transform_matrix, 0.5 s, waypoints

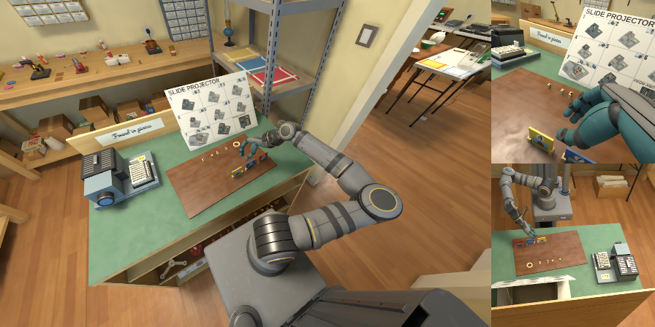R 394 -105 116, -6 56 -83, 99 12 1, 18, tips 13 24 105, 20 54 105, 5 55 105. Base. Camera 3 119 641, 53 -31 -79, -51 -86 0
matrix: -0.108 0.992 -0.062 0.394 0.822 0.124 0.555 -0.105 0.559 0.009 -0.829 0.116; gripper: 0.018; thumb: 0.013 0.024 0.105; index: 0.020 0.054 0.105; middle: 0.005 0.055 0.105
base: 0.000 0.000 0.000

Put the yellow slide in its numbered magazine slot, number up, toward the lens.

matrix: -0.081 0.995 -0.052 0.387 0.815 0.096 0.571 -0.065 0.573 0.004 -0.819 0.055; thumb: 0.014 0.024 0.104; middle: 0.005 0.054 0.105
